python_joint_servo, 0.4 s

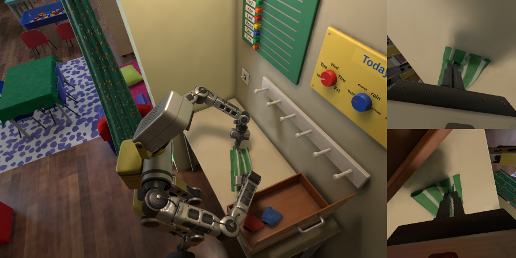R joints 63 18 -86 78 -91 69 -28, 417 16 56, -22 36 -91, -96 8 26, 10. L joints 75 49 -103 73 112 -72 105, 438 269 55, -26 -32 -91, 96 -8 -25, 2. Torso joints 399. Base. Camera 288 -614 1284, -7 66 -75, 99 -4 -12
right.servo_j([1.103, 0.317, -1.507, 1.354, -1.585, 1.199, -0.492])
right.gripper.move(0.010)
left.servo_j([1.306, 0.849, -1.797, 1.278, 1.958, -1.248, 1.829])
left.gripper.move(0.002)
torso.move(0.399)
base.move(0.000, 0.000, 0.000)

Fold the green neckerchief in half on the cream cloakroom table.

right.servo_j([1.059, 0.368, -1.600, 1.522, -1.855, 1.033, -0.331])
right.gripper.move(0.006)
left.servo_j([1.230, 0.968, -1.801, 1.464, 1.828, -0.985, 1.845])
left.gripper.move(0.000)
